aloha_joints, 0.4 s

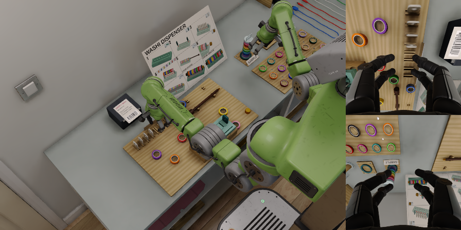R joints 26 -3 59 64 56 -132 -65, 542 -387 208, 28 0 -96, 0 100 0, 50, tips 18 -33 147, 18 33 147, -18 33 147, -18 -33 147. L joints -2 17 47 32 140 119 -37, 604 179 106, -1 0 -100, 100 1 -1, 37, tips 18 26 147, 18 -27 146, -18 -26 147, -18 26 147. Torso joints 778. Base. Camera -86 640 1462, 42 -33 -84, -68 -74 -5
[-0.035, 0.295, 0.829, 0.551, 2.443, 2.069, -0.653, 0.29, 0.018, 0.026, 0.147, 0.018, -0.027, 0.146, -0.018, -0.026, 0.147, -0.018, 0.026, 0.147, 0.454, -0.060, 1.032, 1.115, 0.977, -2.310, -1.130, 0.40, 0.018, -0.033, 0.147, 0.018, 0.033, 0.147, -0.018, 0.033, 0.147, -0.018, -0.033, 0.147, 0.778, 0.000, 0.000, 0.000]

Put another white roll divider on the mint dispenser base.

[-0.009, 0.440, 0.665, 0.454, 2.535, 1.889, -0.583, 0.30, 0.018, 0.026, 0.147, 0.018, -0.027, 0.146, -0.018, -0.026, 0.147, -0.018, 0.026, 0.147, 0.455, -0.075, 1.072, 1.088, 0.976, -2.308, -1.132, 0.40, 0.018, -0.033, 0.147, 0.018, 0.033, 0.147, -0.018, 0.033, 0.147, -0.018, -0.033, 0.147, 0.774, 0.000, 0.000, 0.000]
